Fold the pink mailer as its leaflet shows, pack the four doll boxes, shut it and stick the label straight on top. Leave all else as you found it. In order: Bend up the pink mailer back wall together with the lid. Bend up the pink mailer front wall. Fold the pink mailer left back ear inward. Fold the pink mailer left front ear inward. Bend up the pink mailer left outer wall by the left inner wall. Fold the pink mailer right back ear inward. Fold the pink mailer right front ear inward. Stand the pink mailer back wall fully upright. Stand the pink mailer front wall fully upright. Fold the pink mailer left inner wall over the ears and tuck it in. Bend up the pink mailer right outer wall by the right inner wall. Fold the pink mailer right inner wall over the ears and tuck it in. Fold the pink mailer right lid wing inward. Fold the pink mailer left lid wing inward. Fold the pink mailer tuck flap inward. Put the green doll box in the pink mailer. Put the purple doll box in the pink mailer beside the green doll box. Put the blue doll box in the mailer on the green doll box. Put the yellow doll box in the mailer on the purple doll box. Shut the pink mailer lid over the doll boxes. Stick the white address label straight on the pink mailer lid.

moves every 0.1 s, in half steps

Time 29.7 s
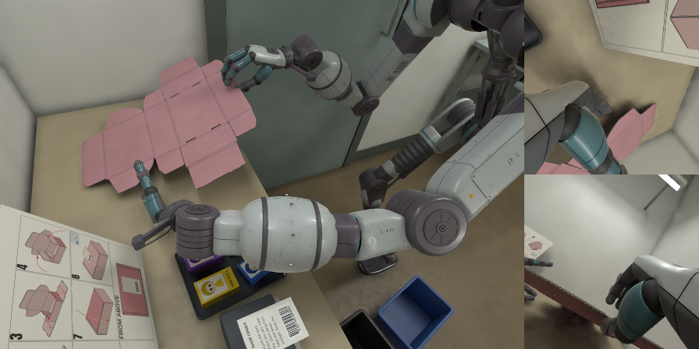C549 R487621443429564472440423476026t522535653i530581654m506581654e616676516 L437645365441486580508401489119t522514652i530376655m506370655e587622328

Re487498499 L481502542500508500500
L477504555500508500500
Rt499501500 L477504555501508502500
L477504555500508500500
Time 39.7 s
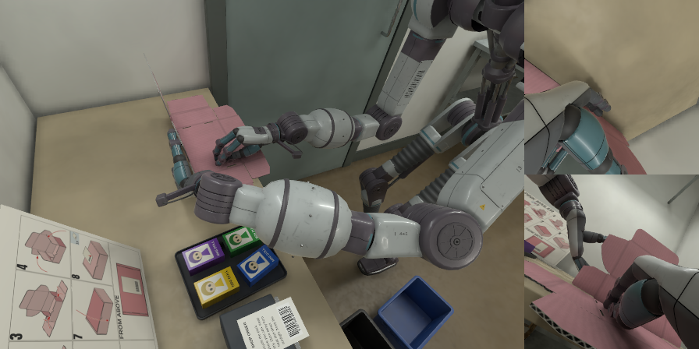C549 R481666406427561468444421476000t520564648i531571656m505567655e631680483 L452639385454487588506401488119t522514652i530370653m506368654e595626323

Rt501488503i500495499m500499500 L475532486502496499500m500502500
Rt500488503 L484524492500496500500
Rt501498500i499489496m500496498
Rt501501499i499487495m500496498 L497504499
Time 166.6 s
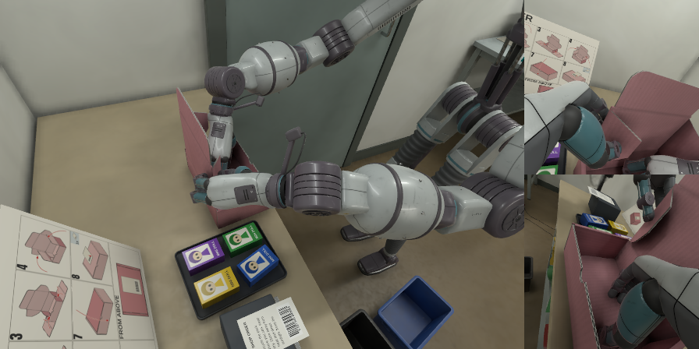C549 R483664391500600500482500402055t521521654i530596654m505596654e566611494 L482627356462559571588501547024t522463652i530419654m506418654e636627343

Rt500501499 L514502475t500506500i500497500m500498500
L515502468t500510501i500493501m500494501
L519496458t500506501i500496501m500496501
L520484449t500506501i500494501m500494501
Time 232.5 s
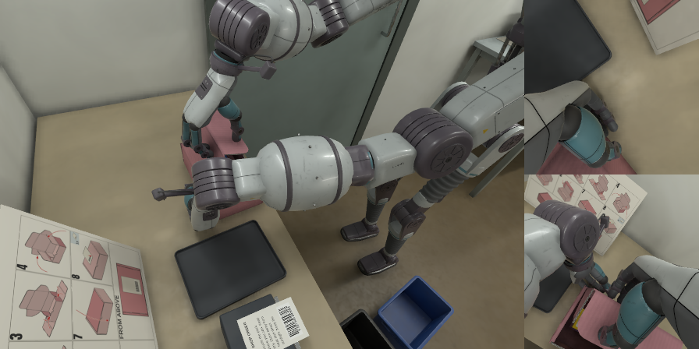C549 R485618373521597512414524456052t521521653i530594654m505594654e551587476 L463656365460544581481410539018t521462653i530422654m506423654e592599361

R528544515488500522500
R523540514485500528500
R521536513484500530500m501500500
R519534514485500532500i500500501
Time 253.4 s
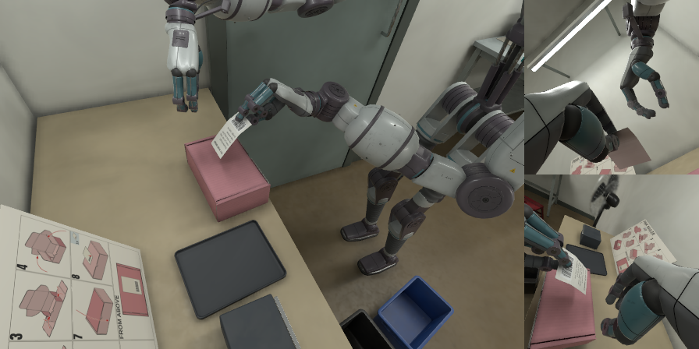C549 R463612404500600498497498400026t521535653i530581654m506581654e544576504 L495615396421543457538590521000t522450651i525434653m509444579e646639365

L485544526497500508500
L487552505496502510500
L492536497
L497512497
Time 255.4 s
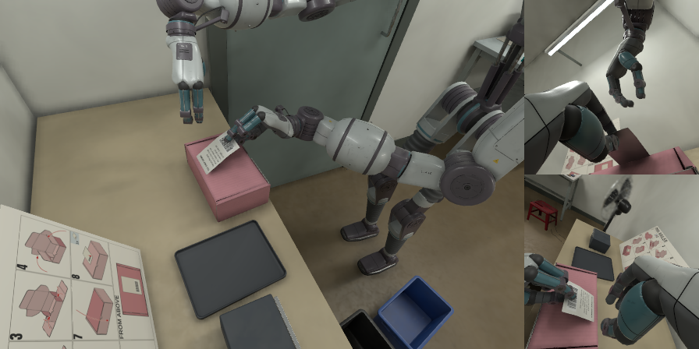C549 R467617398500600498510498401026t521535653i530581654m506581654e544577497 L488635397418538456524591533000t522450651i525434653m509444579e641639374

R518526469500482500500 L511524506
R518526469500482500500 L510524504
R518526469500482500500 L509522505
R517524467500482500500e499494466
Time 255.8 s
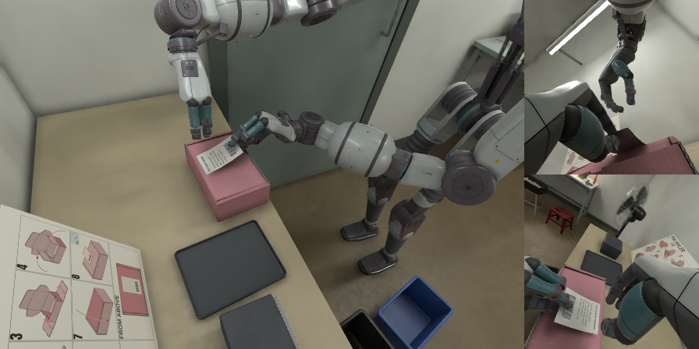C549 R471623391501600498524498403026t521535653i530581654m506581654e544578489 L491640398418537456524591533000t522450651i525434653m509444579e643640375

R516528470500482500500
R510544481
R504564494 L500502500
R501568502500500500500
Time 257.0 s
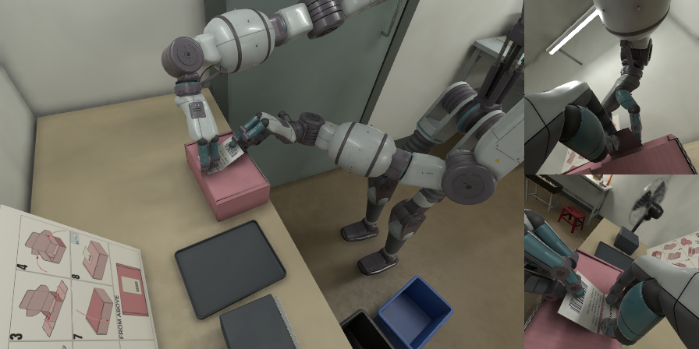C549 R473645387500600499532498405026t522535652i530581654m506581654e547582479 L491641398418538456524591533000t522450651i525434653m509444579e643640375

Rt500503500i500498500m500498500 Li501507497
Rt500507498i500495499m500497499
Rt501508498i500494499m500497499
Rt500506499i500497499
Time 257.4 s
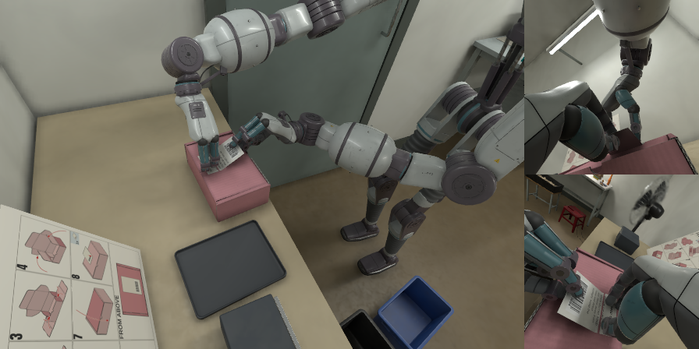C549 R473645387500600499532499405021t522537652i530577653m506581654e547582479 L491641398418538456524591533000t522451652i525434653m509444579e643640375

Rt500504500i500501500 L497496497t501496499i501506498
Rt500502500m500498500 L497494497t501497499i501504499
Rm500501500 L497492497t500499500i500501500
Rt499494502i500504501m500503501 L497492497t500499500i500500499
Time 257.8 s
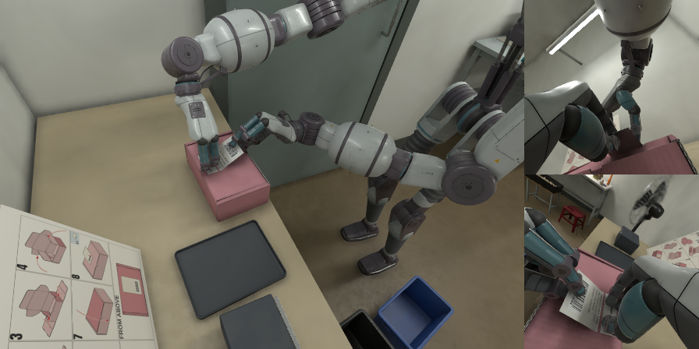C549 R473645387500600499532499405018t522540652i530577653m506579654e547582479 L491640398418538456524591533000t522451652i525434653m509444579e643640375

Rt499493502 L497494497t500501500i500499500
Rt499492502m500503501 L497494497t500499500i500501500
Rt499492502 L496494495i500501500
L498494496t499501500i500499500
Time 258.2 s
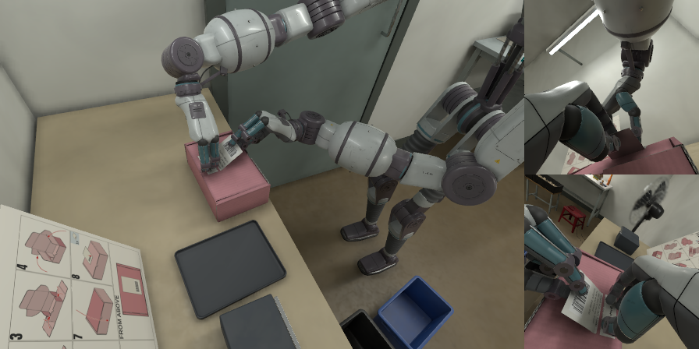C549 R473645387500600499532499405024t522537653i530581654m506582654e547582479 L490638398418538456524591533000t523452653i525434653m509444579e643640374

Rt499492502 L508496503t498504499i499495500
L517498510t498504499i499494500
Rt498492501m500499500 L523498514t498501498i499497500
Rt496493501 L528498515i500499500e517506495
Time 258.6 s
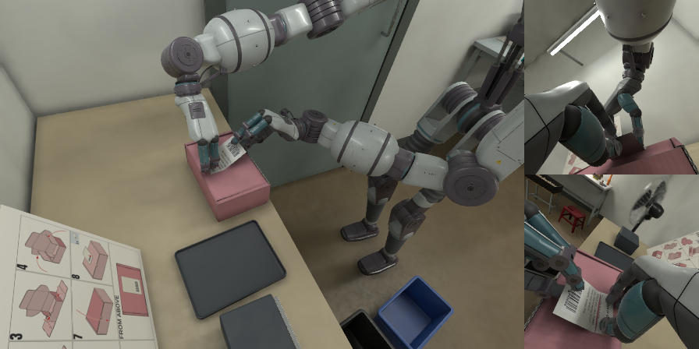C549 R473645387500600499532499405026t524535653i530581654m506582655e547582479 L493638399418538456524591533004t522460653i524429653m509444579e645641375

Rt496494501 L528498517t499496498
Rt495495501 L528498517t499495498
Rt495496500 L535494522t499494498
Rt495498500 L540492525t500500501i500498501m500502504
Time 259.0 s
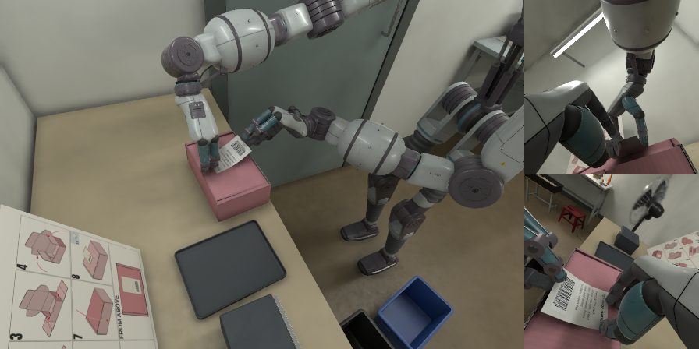C549 R473645387500600499531499405030t522531654i530581654m506581654e547582479 L500637403418538456524591533000t521457651i525429653m509444579e650642374

Rt495499500 L543490526t500503502i499496501m500501504
Rt496500500 L544490523t500504502i499495501m500501509
Rt496501500 L528494515t500503501m500500506
Lm500500503
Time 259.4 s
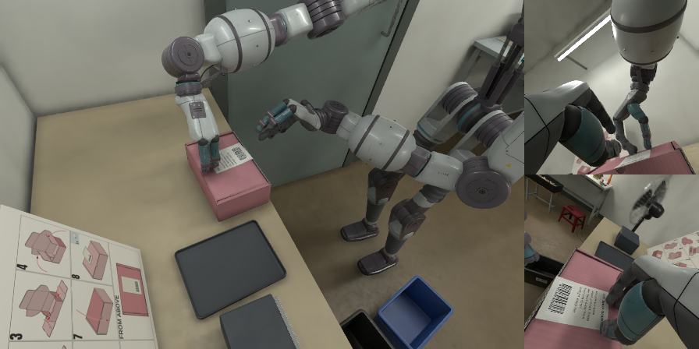C549 R474645387500600499531499405029t521531654i530581654m506581654e547582479 L509635408418538456524591533005t521460653i524424655m509446587e656644376

Rt497502500 L496502500i500499500m500500503
hold
Rt496502500 Lt500501500m500500503
Rt496503500 Lm500500503
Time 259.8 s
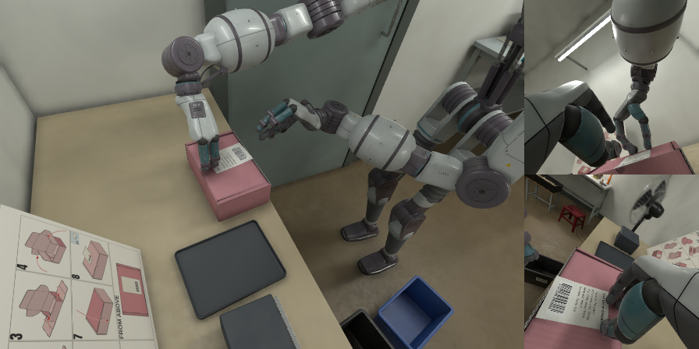C549 R473645387500600499531499405028t521533654i530581654m506581654e547582480 L509635408418538456524591533006t521461653i524423655m509446591e656644376

L496502500
Rt496503499 L493502499
hold
Rt497504499
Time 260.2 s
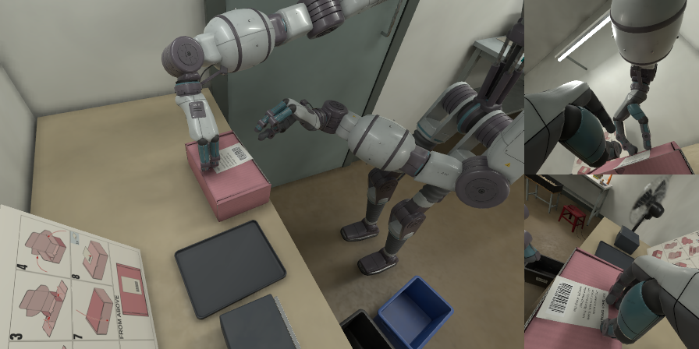C549 R473645387500600499531499405027t521533654i530581654m506581654e547582480 L509635408418538456524591533007t521461653i524423655m509446592e656644376

L497504499
hold
R501508497t496504499
R501492497497498499500t496505499
R511484500497494499500
R527484502498488501500t501502499
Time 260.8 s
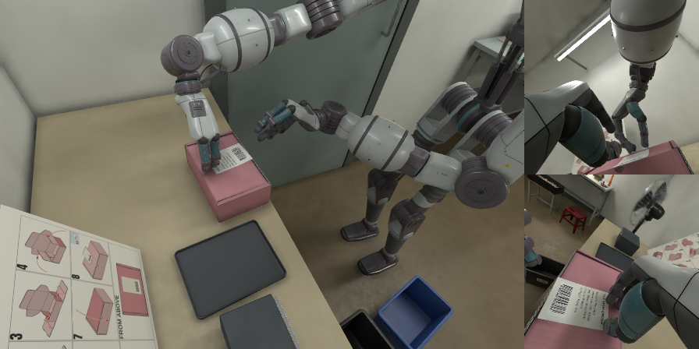C549 R474643387501600499533499406023t518537653i530581654m506581654e547583481 L508635407418538456524591533007t521461653i524423655m509446592e656644376

R536498505498486501500t503498500e505510522
R530510505499488498500e504508516
R517512504t502498501e504506505
R506520500e506506498
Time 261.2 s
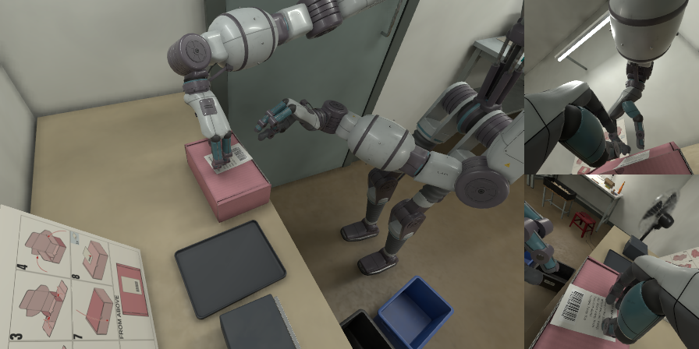C549 R480643388500600498541498409025t521535653i530581654m506581654e548585485 L509635408418538456524591533007t521461653i524423655m509446592e656644376

R501516497
hold
hold
hold
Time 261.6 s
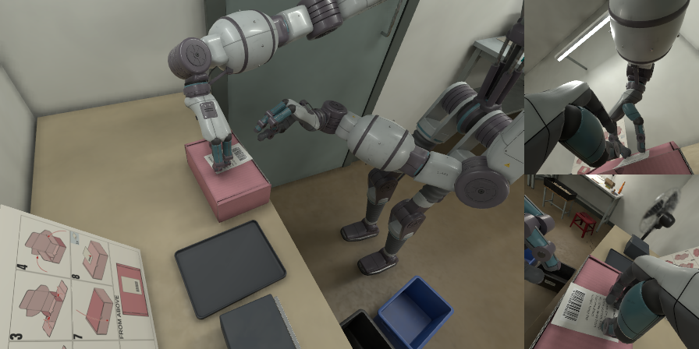C549 R480645388501600499541498409026t521535653i530581654m506581654e548585484 L508635407418538456524591533007t521461653i524423655m509446592e656644376

Rt501500500
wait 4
Rt502500500 L503500501
hold
hold
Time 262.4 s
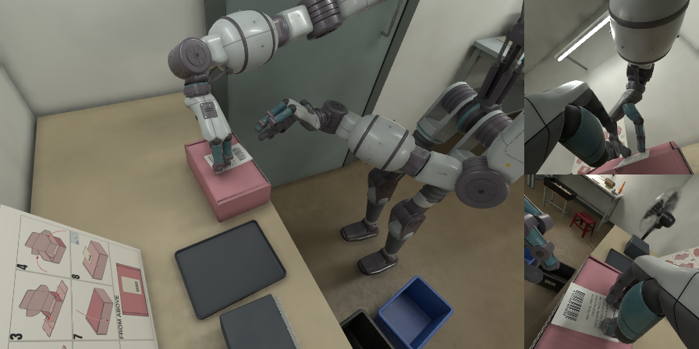C549 R480645388501600499541498409026t521535653i530581654m506581654e548585484 L509635408418538456524591533007t521461653i524423655m509446592e656644376

hold
R496504500500502500500
R491504499500504500500t502499500
R489504500500506500500
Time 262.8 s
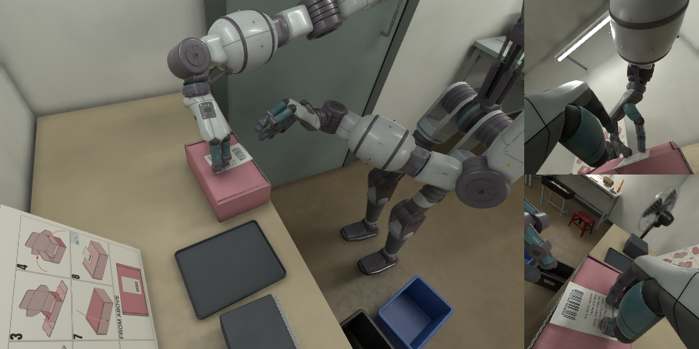C549 R479645387501600499539499408025t524535653i530581654m506581654e548585484 L509635408418538456524591533007t521461653i524423655m509446592e656644376

R487504499498506501500t499499500
R487504499498506501500
R487504499500508500500t497498500
R487504501500508500500
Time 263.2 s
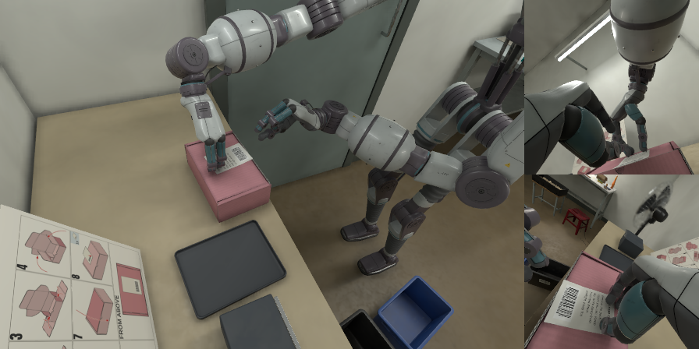C549 R477645387501600499534498406025t523535653i530581654m506581654e548584483 L509635408418538456524591533007t521461653i524423655m509446592e656644376

R489504500500506500500t496498500
R492504501
hold
hold
hold
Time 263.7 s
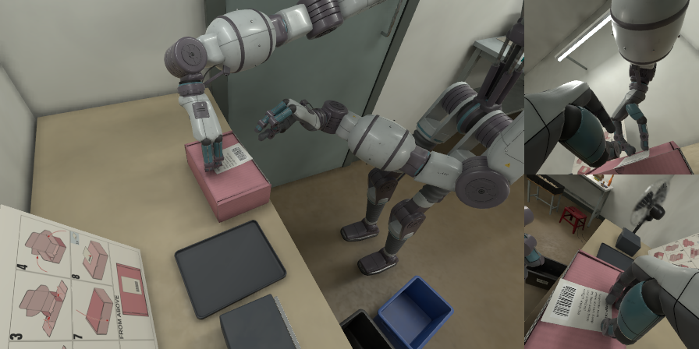C549 R475645387501600499532499405026t522535653i530581654m506581654e548584482 L509635408418538456524591533007t521461653i524423655m509446592e656644376

R500488506 L499514487
R502476514t499500500i500499500m500498500 L496526474
R502478536t501500500i500501500m500499500 L495532467
R505492554t501507499i500497499m500498499 L496530469
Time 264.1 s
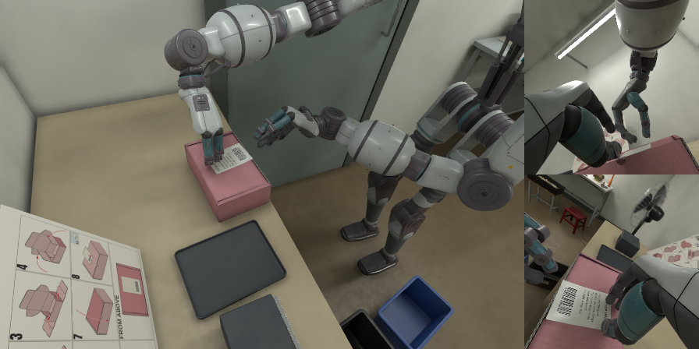C549 R476641391500600499532499405026t521534653i530581654m506580654e547584487 L508640403418538456524591533007t521461653i524423655m509446592e657644373

R505500565500498500500t501501500i500500501m500499500 L496530474
R505500561t500503500i500497500m500496500 L495526476
R504508542t500502501i500497501 L491520478
R502520521i500495500m500497500 L491516482
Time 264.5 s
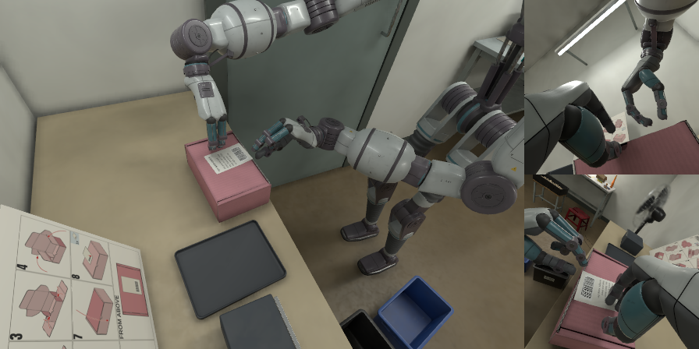C549 R477642403500600498533499406019t521538653i530578655m506577654e549587499 L507645398418537456524591533007t521461653i524423655m509446592e657643370

R500524506t500502500i500498500 L492508490
R499526503t501508498i500494498m500497499 L497504497
R501518502t500501500i500499500m500499500 L500502500
hold
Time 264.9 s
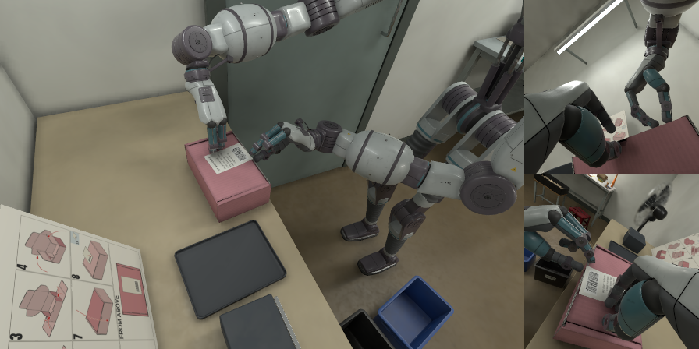C549 R477645404500600499533499406011t522542652i530573654m506574654e550589498 L506646397418537456524591533007t521461653i524423655m509446592e656643370

Ri500502501m500501501
hold
hold
R500508500t500498501
L498498501
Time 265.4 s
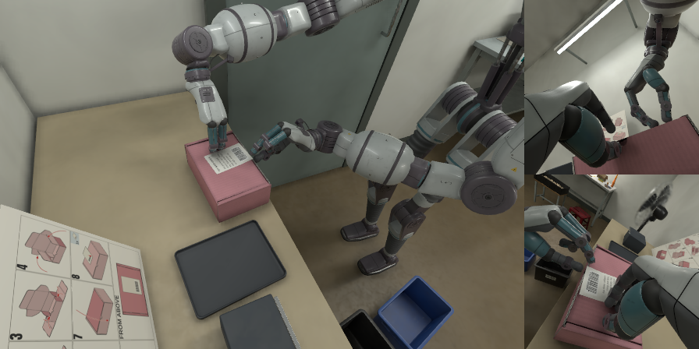C549 R477645404500600499533499406012t521542653i530575655m506575655e550589498 L506646397418538456524591533007t521461653i524423655m509446592e656643370

Rt500497501m500501500
hold
hold
L493500499
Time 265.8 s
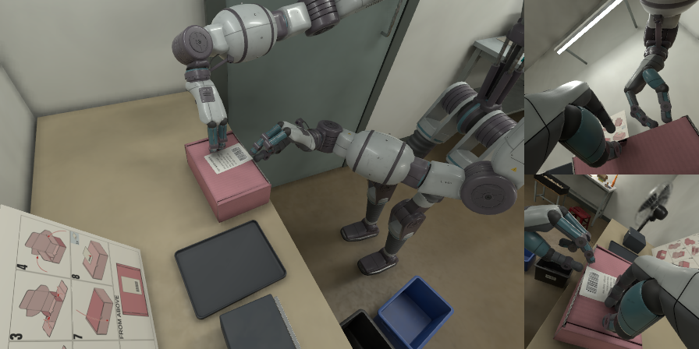C549 R477645404500600499533499406013t521542653i530575655m506576655e550588498 L506646397418538456524591533007t521461653i524423655m509446592e656643370

R500510500t500497501 L490500496
Rt500496501 L489498494
L490500496
L492500497
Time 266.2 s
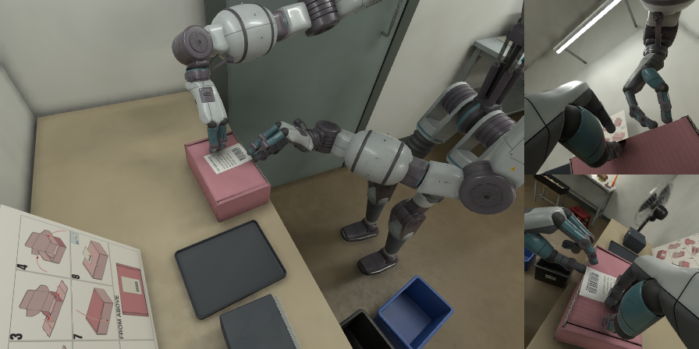C549 R477645404500600499533499406014t521541653i530575655m506576655e550588498 L504646396418538456524591533007t520462653i524423655m509446592e655643370

hold
hold
Rt501496501 L495496498t501499500
L495492498
L495490498t502498500
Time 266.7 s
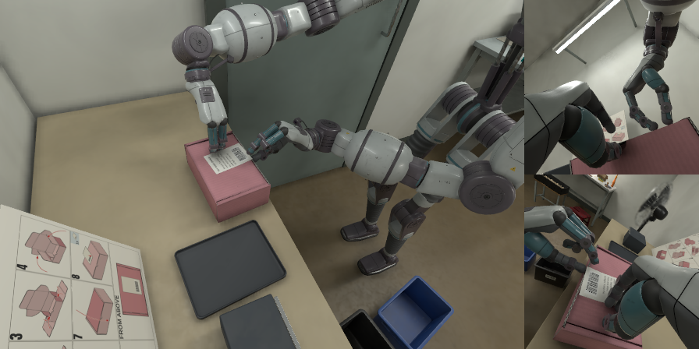C549 R477645403500600499533499406014t521541653i530575655m506576655e549589498 L504645396418538456525591533009t520463653i524423655m509446592e655643370

R499512503 L497490497
Rt501496500 L497490497
L495490498t502496500
L495490498
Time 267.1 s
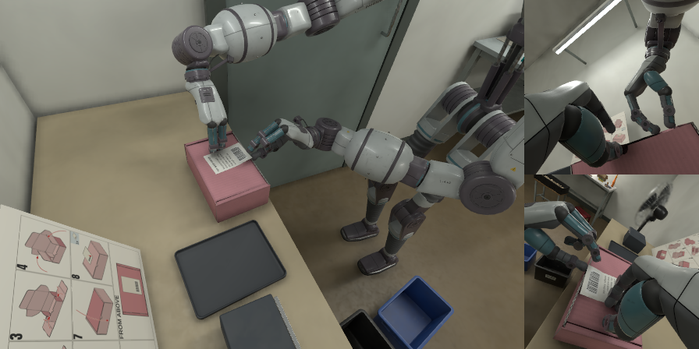C549 R477645404500600499533499406014t521541653i530575655m506575654e549588498 L504643396418538456525591533009t522463654i524423655m509446592e654643370

R501510502t501496501 L495490498t501495499
hold
Rt501499500i500499499m500499499
Rt501504499i500496498m500498499 L497500497
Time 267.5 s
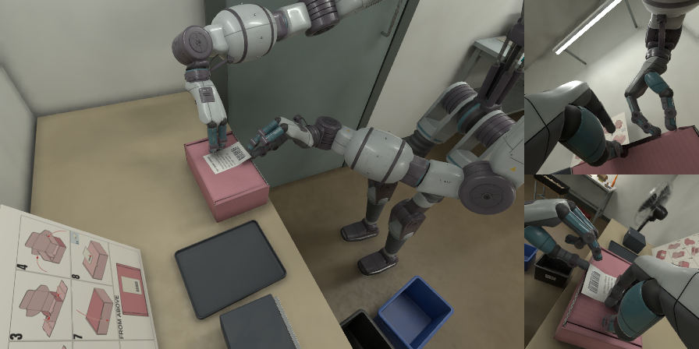C549 R477646404500600499533499406013t521541652i530574654m506575654e550589498 L503642396418538456525591533007t522461653i524423655m509446592e654643370

Rt501507498i500495498m500497499
Rt502509498i500494499m500497499
Rt502510497i500495499m500497499 L499500498t499502500
Rt501507498 L499496498
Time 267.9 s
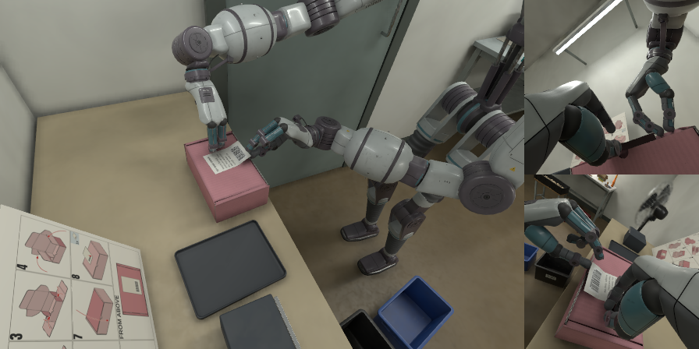C549 R477646404500600499533499406000t522549650i530567652m506571652e550589498 L503642395418538456524591533005t522460653i524423655m509446592e654643370

Rt499492503i500508502m500504502 L497492497e494496491
Rt499488505i500510503m500506503 L495492498
Rt499487505m500506503 L495492498
Rt499489503m500504502 L494496500
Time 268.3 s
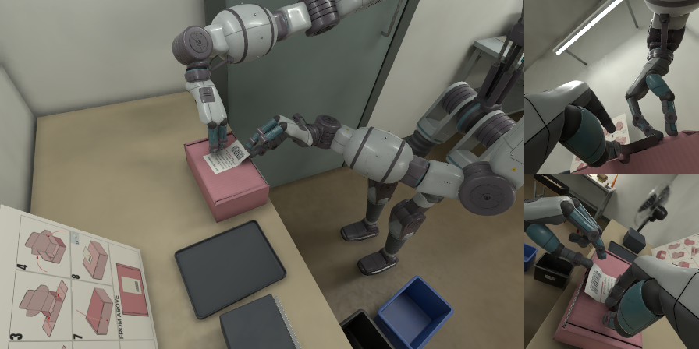C549 R477645403500600499533499406011t522544653i530575655m506576655e550589498 L502639395418538456524591533006t522461653i524423655m509446592e653642369

Rt499489502m500503501 L491494499
Rt499489502 L490496497
Ri500500499 L488498498
Rt499490501i500499499m500501500 L488500498
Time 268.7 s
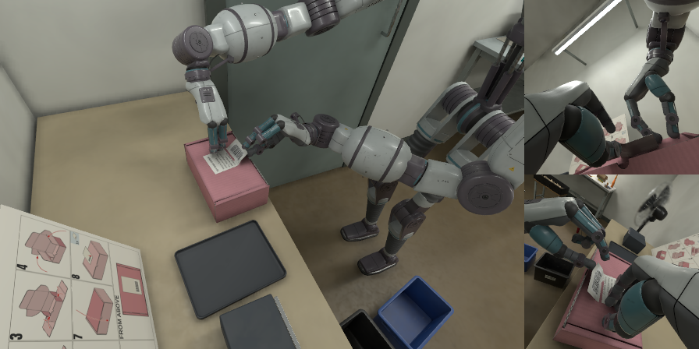C549 R477645403500600499533499406015t521541654i530576654m506577655e550589498 L500639394418538456524591533006t521461653i524423655m509446592e652642369

Ri500499500 L488500498
hold
Rm500499500
L498500501
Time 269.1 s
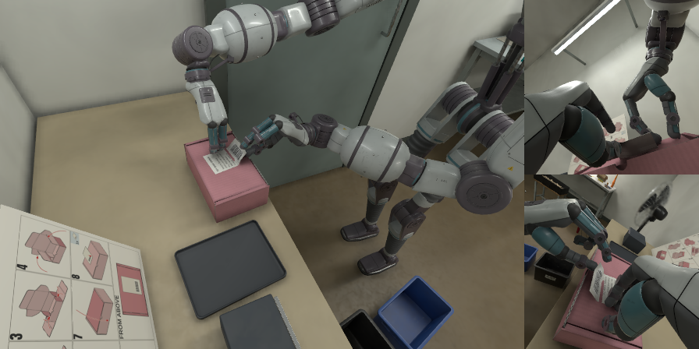C549 R477645403500600499533499406016t521539653i530575655m506577655e550589498 L499639394418538456524591533006t521461653i524423655m509446592e651641369

hold
Rm500499500 L496500502
L493502505501500497500
Rt500494502 L490502508503500492500
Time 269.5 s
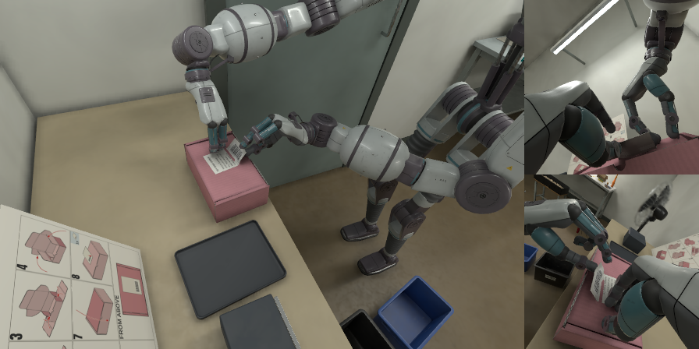C549 R477645403500600499533499406016t521539653i530575655m506576655e550589498 L499639395419539456526591534006t521461653i524423655m509446592e650641370

Rt500495502 L489502509505500491500
L489500511505500491500
L487502510503500492500
Rt500495501 L486502508503500492500
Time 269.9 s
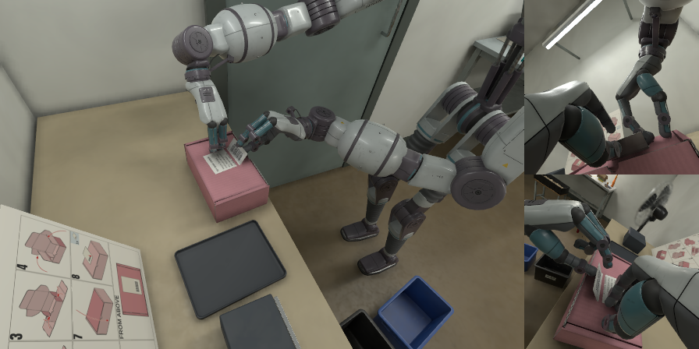C549 R477645403500600499533499406015t521540654i530575655m506576655e550588498 L496639397421545458531588537006t521461653i524423655m509446592e649642373

L488502507504500494500
L488500507504500494500
L486502508503500492500
Rt499496501 L486502508503500492500
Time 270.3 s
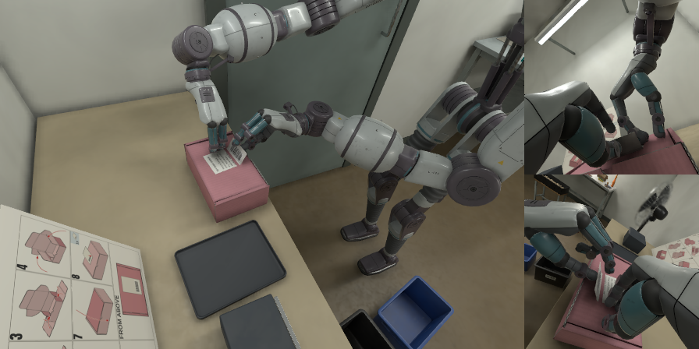C549 R477645403500600499533499406015t521540654i530575655m506576655e550588498 L494639399424550459535585539006t521461653i524423655m509446592e647642376

Rt499496500
hold
hold
hold
Rt500496501 Lt500499500
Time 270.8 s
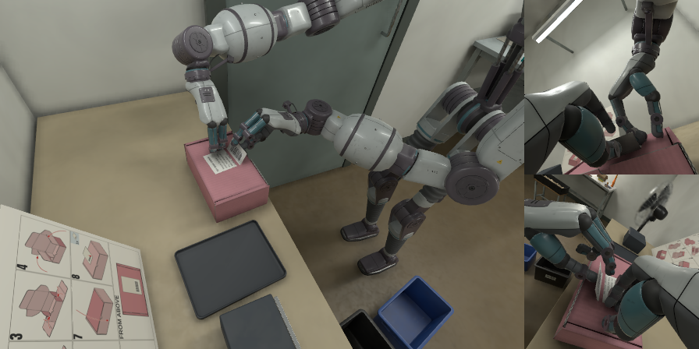C549 R477645404500600499533499406015t521540653i530575655m506576655e550588498 L494639399424551459536584539006t521461653i524423655m509446592e646641376

Rt500497501 L498504501501500497500i500501500
Lt501493498i501506498m500500498
Rm500500499 L498504501501500497500t500498500i500502500m500500501
L498504501503500497500t500498501i500502501
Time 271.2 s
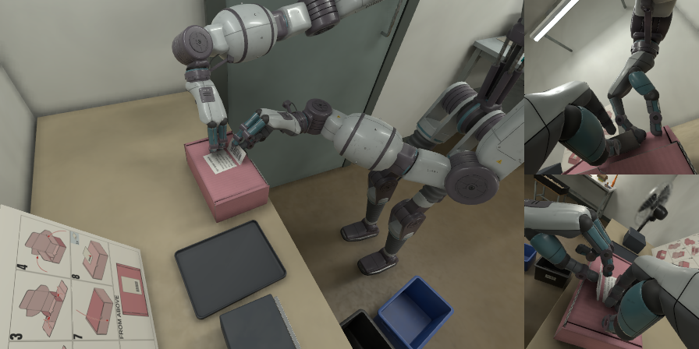C549 R477645404500600499533499406015t521540653i530575655m506575654e550588498 L494640399425553460538583540001t522457652i524426654m509446592e646642377

L500504500503500497500
Rt500497501 L501504502501500497500
Rm500500501 L498504501501500497500t500495499i501505499m500500499
L498504501501500497500t499498500i500502500m499500500
